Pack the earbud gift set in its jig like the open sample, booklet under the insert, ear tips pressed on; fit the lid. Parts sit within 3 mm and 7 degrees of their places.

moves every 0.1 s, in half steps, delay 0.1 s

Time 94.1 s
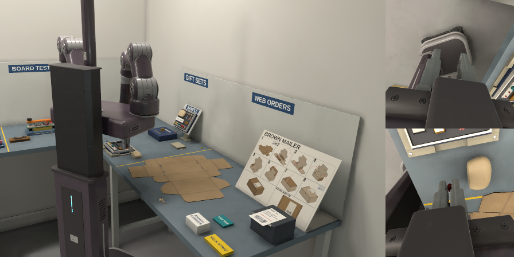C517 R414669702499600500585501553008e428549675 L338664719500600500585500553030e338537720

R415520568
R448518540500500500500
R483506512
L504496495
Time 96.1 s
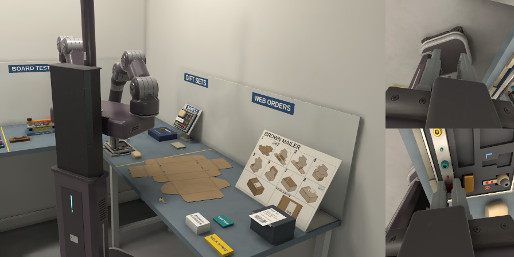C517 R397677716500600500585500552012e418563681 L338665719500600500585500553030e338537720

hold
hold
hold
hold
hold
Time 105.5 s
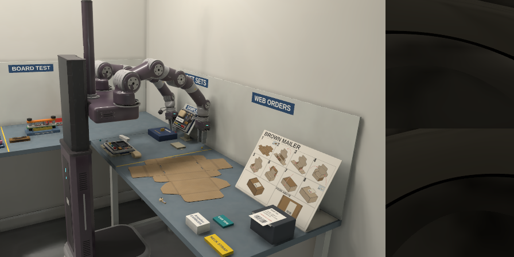C517 R520675751500600500552500415032e481573714 L474684825515596477550472418021e430580801

hold
hold
L498496496
hold
hold
L497498498
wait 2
L498494499502498501500
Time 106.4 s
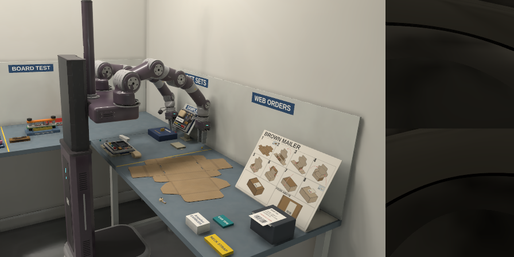C517 R520675751500600500552500415032e481573714 L474684825515596477550472418021e430580801

L498488499
L497480500500498500500
L494474501501498498500
L494468501505498494500
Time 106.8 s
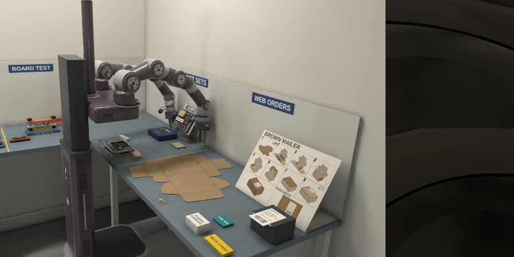C517 R520675751500600500552500415032e481573714 L474682825515596477551473418021e430578802

L494466495510500490500
L487466490515498484500
L481466485520496478500
L477470487521496476500
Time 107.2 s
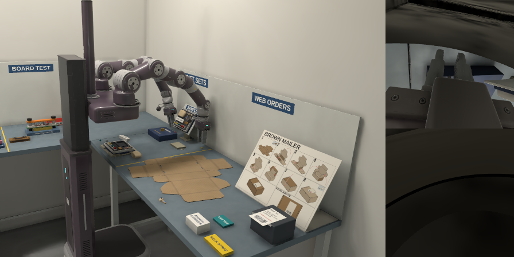C517 R520675751500600500552500415032e481573714 L473675825523596484550475417021e429564802

L477478487519496479500
L479482488518496484500
L480486489520496485500
L482488491521496486500
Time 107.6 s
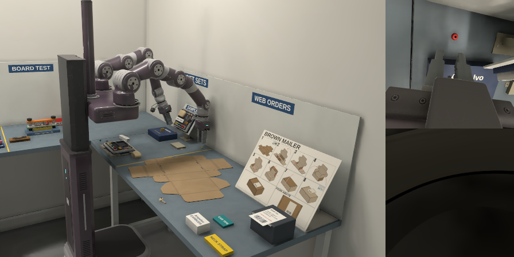C517 R520675751500600500552500415032e481573714 L469671823537593498549478416021e427552802

L482488493523496490500
L485488496524496496500
L490492500520496501500
L494496501515496504500
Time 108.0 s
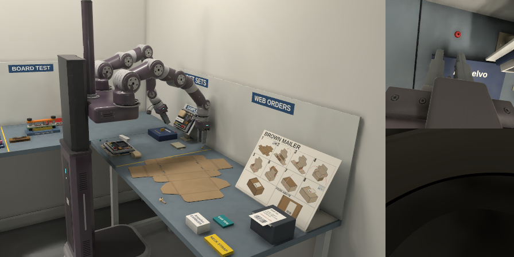C517 R520675751500600500552500415032e481573714 L465668821545588515551489415021e427549800

hold
hold
hold
hold
L500498500503500502536
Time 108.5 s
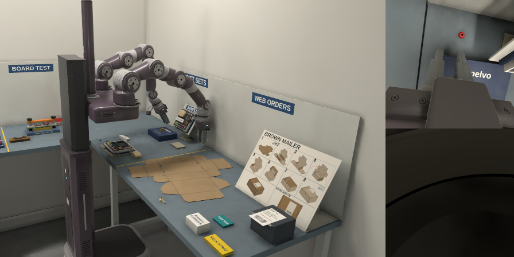C517 R520675751500600500552500415032e481573714 L464668822543588522552495415021e428548798

L502500504508498509500
L506502505510496516500
L510504503506496518500
L513504503502498514500
